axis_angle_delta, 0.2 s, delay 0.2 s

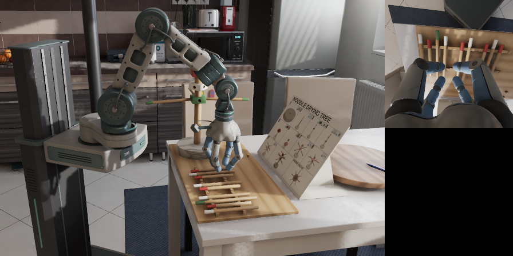R 490 42 892, -1 0 -100, 15 99 0, 32, tips 0 -26 157, 26 0 157, 0 26 157, -25 0 157. Base. Camera 816 -1087 1439, -34 88 -34, 93 36 1

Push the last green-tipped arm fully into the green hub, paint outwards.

position: 3.0 -3.3 -4.4; rotation: 0.05 -0.16 -0.99 4.0; gripper: 3.2; thumb: 0.0 0.1 0.0; index: -0.1 0.0 0.0; middle: 0.0 0.0 0.0; ring: 0.0 0.0 0.0
base: 0.0 0.0 0.0
